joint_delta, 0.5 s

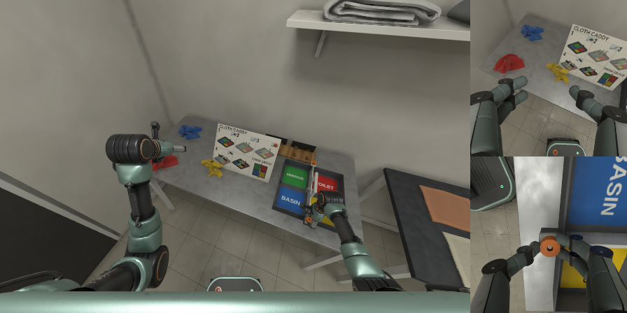R joints 2 20 78 20 -81 13, 419 -382 878, 0 0 -100, 96 -29 0, 20, tips 0 -19 145, 12 18 147, -12 18 146. L joints 16 0 132 0 -104 90, 545 238 1271, 69 0 -72, 0 -100 0, 59, tips 0 39 146, 12 -38 147, -12 -38 147. Torso joints 941. Base. Head 0 49. Camera 132 -1 1700, 66 0 -75, 0 -100 0

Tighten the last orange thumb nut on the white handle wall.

R500499502499496713484t500510497i500492498m500492498 L499501501501500501501t500500500i500500500m500500500 B500500500
